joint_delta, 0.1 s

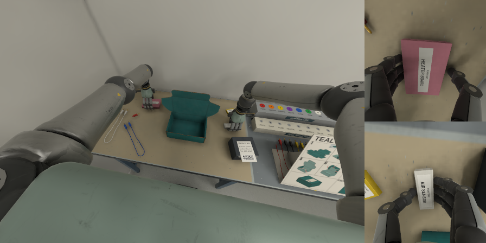R joints 90 24 -126 71 -56 11 -50, 608 -225 19, -1 -1 -100, -98 -17 1, 36, tips 0 -28 145, 23 25 147, 0 26 147, -23 26 147. L joints 78 12 -146 17 -48 48 -51, 699 368 18, 0 -1 -100, 99 14 0, 92, tips 0 58 145, 23 -53 147, 0 -52 146, -23 -54 146. Torso joints 807. Base. Head 11 56. Camera 128 14 701, 54 11 -83, 19 -98 0

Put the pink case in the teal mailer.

R500500500500500500500478t500507499i500494500m500493500r500493500 L500501500500502499501485t500494500i500511500m500508500r500511500 B500500500
